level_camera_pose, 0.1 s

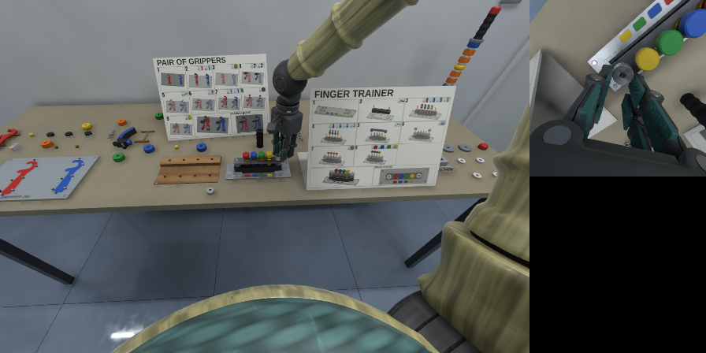R 61 433 534, 0 100 1, -60 -1 80, 24. Base. Head -17 46. Camera 511, 0 72 70, 100 0 0
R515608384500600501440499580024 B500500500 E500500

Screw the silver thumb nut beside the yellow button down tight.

R516608381500600501487499599020
